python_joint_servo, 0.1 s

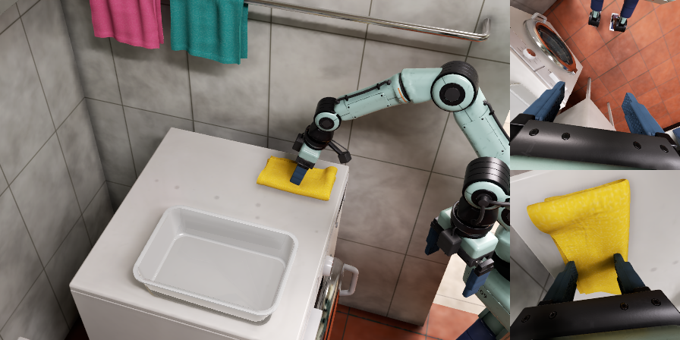R joints 59 16 13 90 -15 39 6, 279 -597 40, 19 -19 -96, 73 69 0, 60. L joints -50 22 -1 74 -19 93 48, 293 -54 279, 0 0 -100, 0 100 0, 94. Torso joints 292. Camera 906 341 1159, -33 -63 -71, -89 46 1
right.servo_j([1.025, 0.276, 0.227, 1.572, -0.265, 0.688, 0.096])
right.gripper.move(0.060)
left.servo_j([-0.873, 0.391, -0.015, 1.297, -0.328, 1.626, 0.843])
left.gripper.move(0.094)
torso.move(0.292)

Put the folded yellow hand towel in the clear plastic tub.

right.servo_j([1.020, 0.303, 0.217, 1.587, -0.279, 0.646, 0.107])
left.servo_j([-0.873, 0.392, -0.015, 1.296, -0.328, 1.627, 0.843])
